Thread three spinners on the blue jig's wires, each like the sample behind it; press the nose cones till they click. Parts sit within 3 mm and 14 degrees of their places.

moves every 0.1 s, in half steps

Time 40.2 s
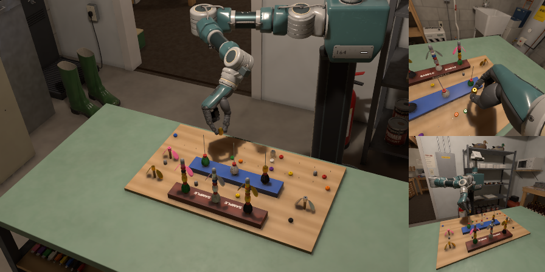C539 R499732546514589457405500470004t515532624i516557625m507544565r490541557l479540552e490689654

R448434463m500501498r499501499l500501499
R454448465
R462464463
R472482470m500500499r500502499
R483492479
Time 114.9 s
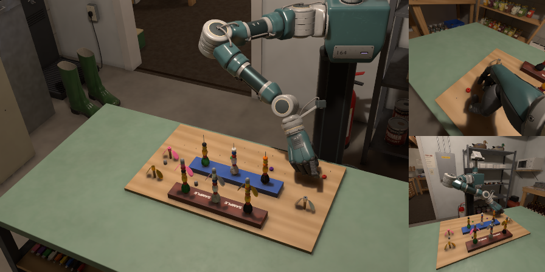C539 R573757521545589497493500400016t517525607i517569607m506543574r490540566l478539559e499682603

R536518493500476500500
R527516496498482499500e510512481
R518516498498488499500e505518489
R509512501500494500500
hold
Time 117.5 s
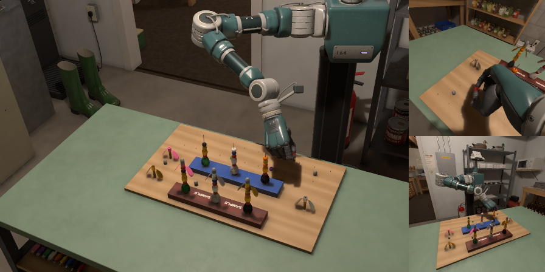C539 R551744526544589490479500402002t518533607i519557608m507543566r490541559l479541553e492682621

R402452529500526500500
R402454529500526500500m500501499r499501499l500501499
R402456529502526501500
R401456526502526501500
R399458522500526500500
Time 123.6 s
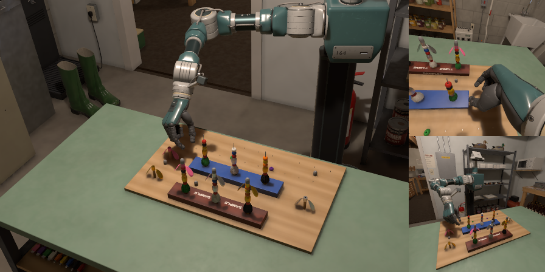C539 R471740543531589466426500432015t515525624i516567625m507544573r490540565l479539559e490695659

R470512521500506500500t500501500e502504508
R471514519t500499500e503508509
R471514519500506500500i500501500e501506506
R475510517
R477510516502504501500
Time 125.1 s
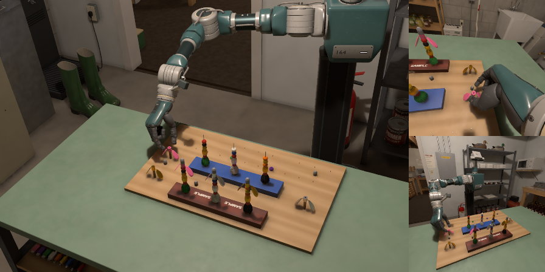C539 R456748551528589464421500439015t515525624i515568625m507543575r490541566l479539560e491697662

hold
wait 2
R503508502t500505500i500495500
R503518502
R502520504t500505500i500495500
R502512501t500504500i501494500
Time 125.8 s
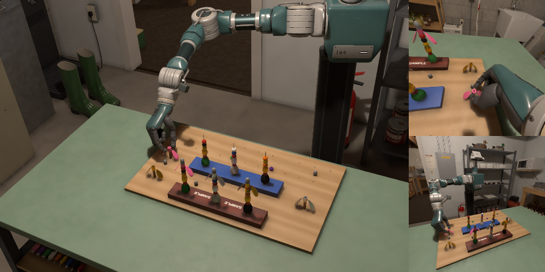C539 R456751552528589464421500439008t515530624i515563626m507543575r490541566l479539560e491696662

Rt500504500
Rt500504500i501494500
Rt500504500i500495500
Rt500499500i500494500
R503498502t500503499i500496499m500500499r500500499
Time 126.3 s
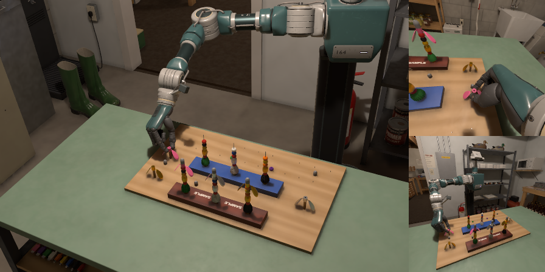C539 R456751552528589464421500439003t515532625i516557626m507543575r490541566l479539560e491696662

R503496502t500508498i501493497m500500498r500500498l500500499
R503484502t501514496i502491496m500500497r500500497l500500497
R506468502i502490496m500500497r500500497
R512448500t501513496i502488496m500500497r500500497l501500497
R524436499500498500500t501510497i501490496m500500497r500500497
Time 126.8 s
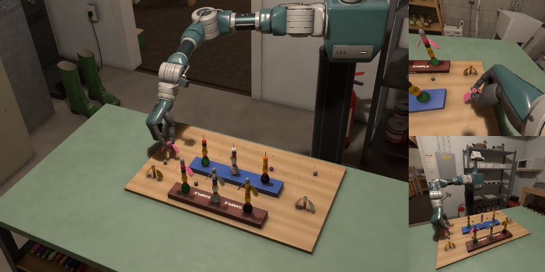C539 R457744551528589464421500439000t514535624i516556626m507543570r490540562l479539556e491697663

R549432491500496500500t502508498i501491497m500500497r500500497l501501498e503508507
R572434485500494500500t503508498m500500497r500500497l500500498e501506503
R585432480500494500500m500500497l500500498e499502494
R589434477500494500500t503510497i502490496m500500497r500501497l500500498
R585438472t503511497i502489496m500500497l500501498
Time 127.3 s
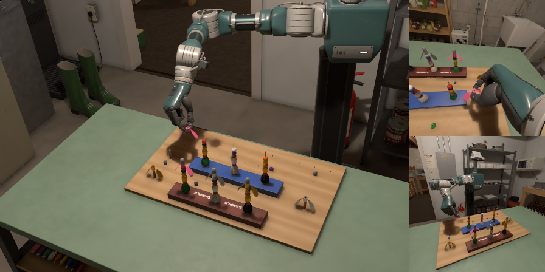C539 R476727547529589465424500435000t514535624i516556625m507544566r490541558l479540553e491697663

R579450471500496500500t503512496m500500497
R559466462m500501498r500501499l500501499
R540480454500500500500r500501499l500501499
R517494456500504500500t502511497m500501499
R505502467
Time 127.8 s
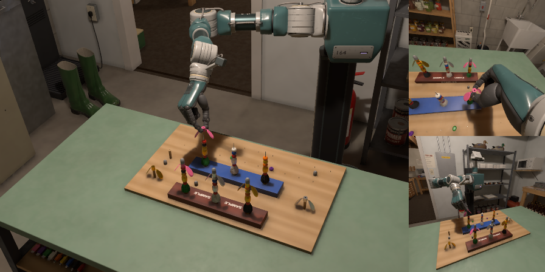C539 R486722536529589465423500436001t515535624i516556625m507545563r490542557l478541551e490692653

Ri502488496r499501499
R501500498498502499500
hold
hold
R502500501500508500500
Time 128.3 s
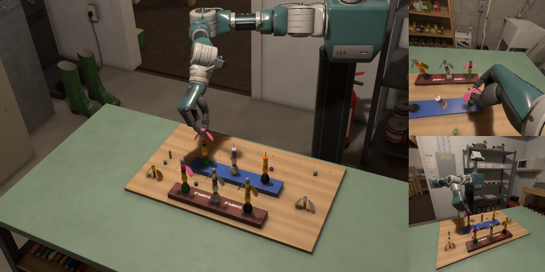C539 R486722535529589464422500437001t514535624i517556626m507545563r490543556l478542551e489691652

R503500502500518500500
R505500503500524500500
R507500504499524502500t503511497
R505500503501524503500
R505500503502524501500
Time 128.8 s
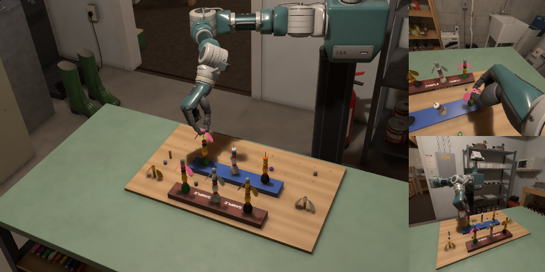C539 R486723536521589460411499454001t515535624i517556626m507545563r490543556l478542551e489690650

R505500503500524500500
R505500503500522500500
R503504502500514500500
R502508501t504512497
R503514502
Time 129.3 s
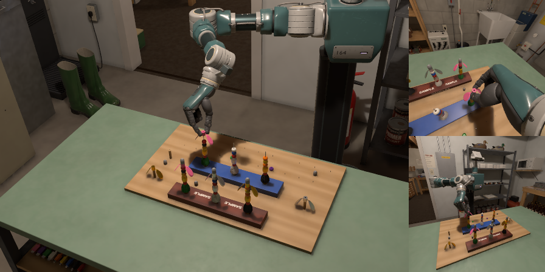C539 R486724535516589457406500465001t515535625i517556626m507545563r490543556l478542551e489689648

R503516502
R503518502
R502516501
hold
hold
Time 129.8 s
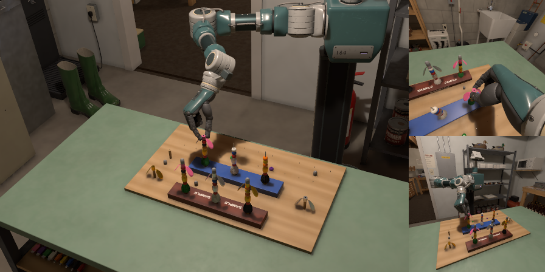C539 R486728536516589457406500465001t516535625i517556626m507545563r490543556l478542551e489690648

hold
R503500502t502509497i501491497
R503502502t500503499i500497499
R503504502t500499500i500501500
Rt500499500i500501500
R501498503t500498500i500502500
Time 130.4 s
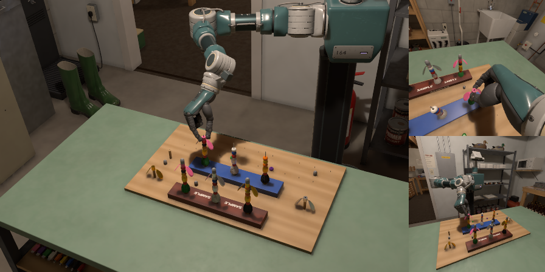C539 R486729536516589457406500465003t516533625i517558626m507545563r490543556l478542551e489690648

R501492503t501498500i500502500
R502486501t500495500i499506500m500500502r500499501l500499501
R502482504t500492500i499509500r501497503l500499504
R493486514500498500500t499494500m500499507r500498506l500499503
R479494525498494499500m500499504r500499504l501499505
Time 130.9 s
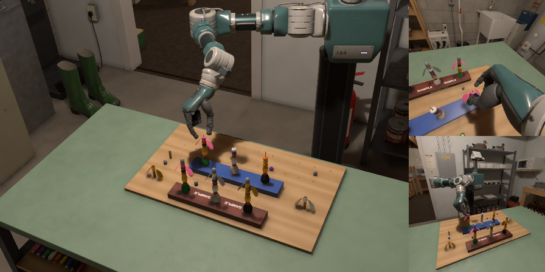C539 R485726537516589458407500464015t516526625i516567626m507544567r490540560l478540554e489690649

R460504524497490501500m499499507r500500503l501499504
R446514517496488499500m499500505r500500502l501499504
R433526499497488498500m500500505r500500502
R423534485495490497500m500500502r500500502
R417542477492490497500m500500501r500500502l500500501
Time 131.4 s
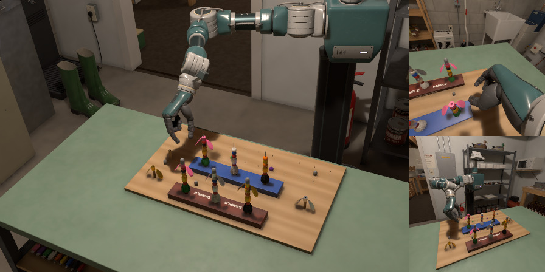C539 R471731538522588457410501456015t515525625i516568626m506543574r490540564l479539559e490692654

R416548476492490497500r500500502
R418550475494490498500r500500502
R426548475494490498500
R433542478494492498500e499486444
R444532483496494499500
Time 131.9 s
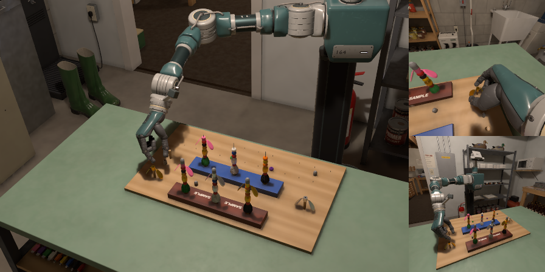C539 R451743532528584455415501448015t515525625i516568626m506543574r490540566l479539559e489690644

R463522487497496501500
R480520494
R494510498
R502502501
hold
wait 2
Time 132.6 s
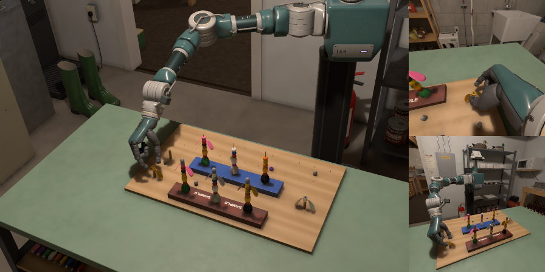C539 R445748529529584454416500447015t515525625i516568626m506543574r490540566l479539559e489689638

hold
R506496502
hold
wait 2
R505506503
R505512503
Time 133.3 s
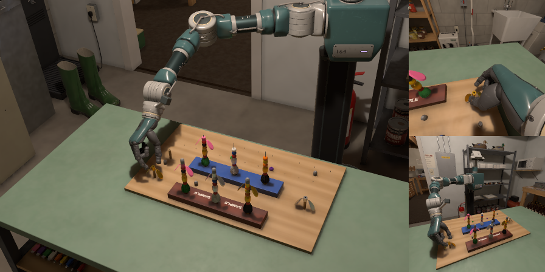C539 R445748529529584454416500447015t515525625i516568626m506543574r490540566l479539559e489689638

R505516503
R504510501
R503506502
hold
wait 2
R506498502t500507500i500493500
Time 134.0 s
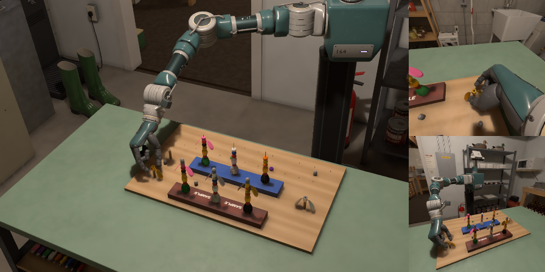C539 R445751530529584454416500446015t515525625i516568626m506543574r490540566l479539559e489690637

R506500502
Ri500492499
Rt500506499i501492499
Rt500505500
Rt499505500i500495500
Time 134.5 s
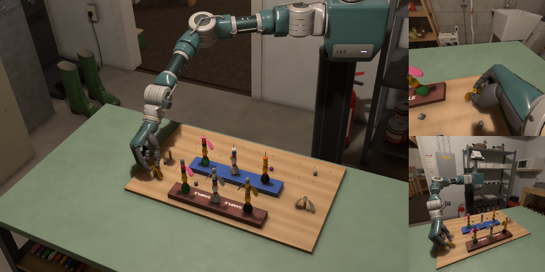C539 R445751529529584454416500447002t515533625i516558626m506543574r490540566l479539559e489690637

Rt500502499i500498499
Rt501506497i501493497m500500498r500501498l500500499
R503498502t502510496i502489496m500500497r500500497l501500497
R503496502t502511496m500500497r500500497
R503482502m500500497r500500497l501501497
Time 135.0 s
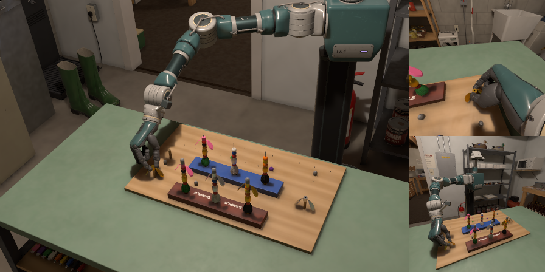C539 R445751529529584454416500446000t515535624i516556625m506544571r490540563l479539557e489690637

R506466502m500500497r500500497l501500498
R516450505t501510497m500500497r500500497l500500498
R529442507i502489496m500500497r500500497l500500498
R555444500
R577450488m500500497r500501497l500501498
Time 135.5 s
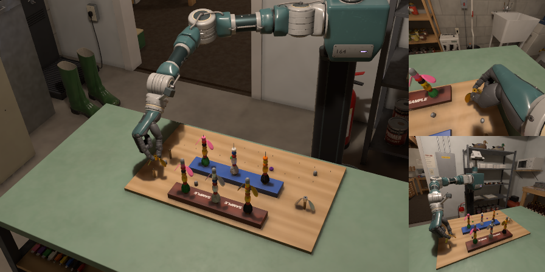C539 R450740530529584454415500447000t515535624i517556625m506544567r490540559l479540554e489689642

R596458477
R604464470t502510497m500500497l500501498
R609470466
R610474467m500501498r499501499l500501499
R611476473
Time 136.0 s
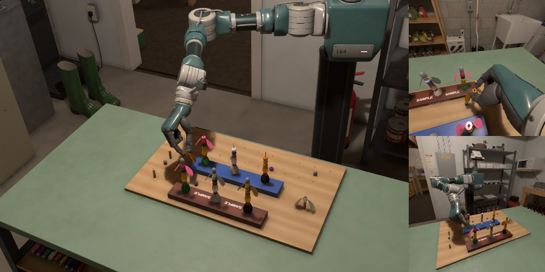C539 R475732522529584454415500447000t515535624i517556625m506544563r490541557l478541551e489688642

R612476475500498500500
R611474473r500502499e504484464
R609474469e505476456
R609472466
R607474465
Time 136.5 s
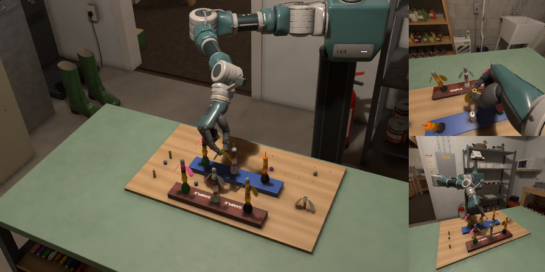C539 R503726515529584454416499446000t515535624i517556625m506545563r490543556l478542551e490684632

R607474468
R605478476
R593482494499498497500
R577492510499496497500
R553500521500494500500
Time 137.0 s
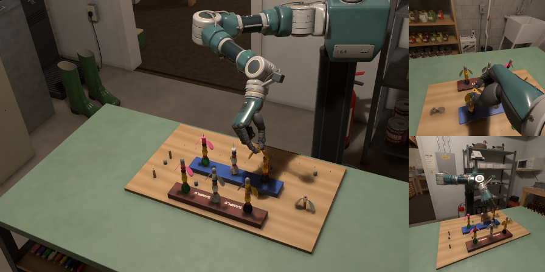C539 R527721510530584454416500445000t515535624i517556625m506545563r490543556l478542551e493680620

R532506521
R515506514500496500500
Rt503510497
hold
hold
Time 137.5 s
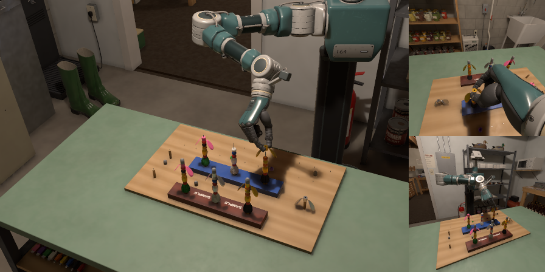C539 R530722513531584455418500443001t516535624i517556625m506545563r490543556l478542551e492681620

R503498502
R503498502500502500500
R503498502499510502500
R505500503498520503500
R507502504499524504500
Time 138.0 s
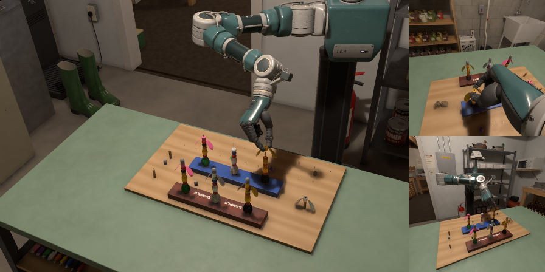C539 R530722513527584453414499449001t516535624i517556625m506545563r490543556l478542551e493680618

R507502504501524503500e510490473
R505502503501524503500e510488473
R505500503498524503500
R505506503499516502500
R503510502
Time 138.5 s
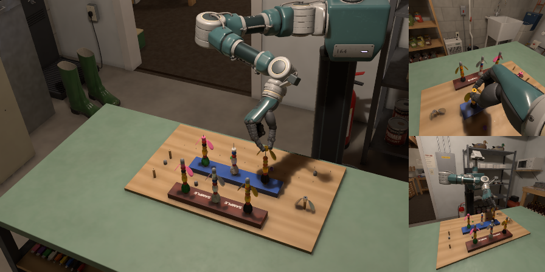C539 R531723513516584448406497466001t516535624i517556625m506545563r490543556l478542551e496678612

R502514501
R502516501
R503518502502500501500
R504516501
hold
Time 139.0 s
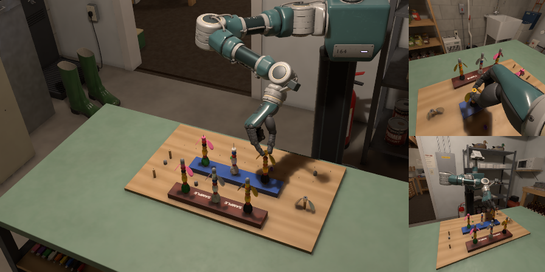C539 R531728513515585449406497467001t516535624i517556625m506545563r490543556l478542551e496680611

hold
R503498502
hold
Rt501507498i501492497
R503500502t500502499i500497499
R503502502t500499500i500501500
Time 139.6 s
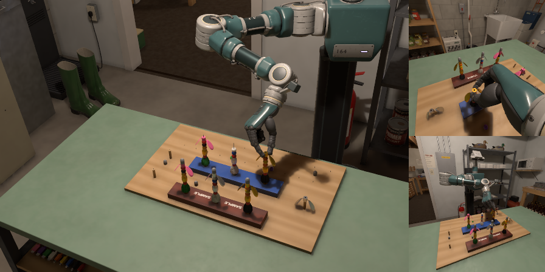C539 R531728513515585449406497467001t516535624i516557626m506545563r490543556l478542551e496680611

Rt500499500i500501500
R503502502t500498500i500501500
R503498502t501497500i500502500
R502494501t500494500i499507499m500500502r500499501l500499501
R502486501t500493500i499511499m500501504r500499502l500500503
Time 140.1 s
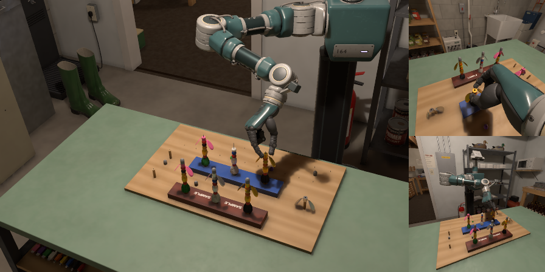C539 R531728513516585449406497467007t516531624i516561625m506545563r490543556l478541551e496680611

R503482499t499495501i499508500m500500505r500498506l500499503
R514484490500498500500m500499507r500499504l501497504
R528488475500494500500t499499500i499500500m500499504r500499507l501498505
R548494460500490500500r500499505l500500503
R565502449498488499500i500499500m500500502r500499503l500501503e533488443
